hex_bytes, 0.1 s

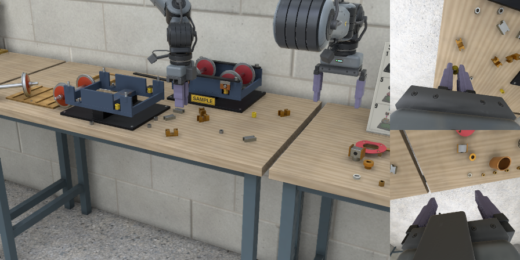R 363 428 1211, 0 100 0, 88 0 -48, 94. L -44 515 1438, 0 100 0, 43 0 90, 15. Base. Camera 638, 0 39 92, 100 0 0

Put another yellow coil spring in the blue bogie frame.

8008008008008008000009218107D0800800800E0B800800800
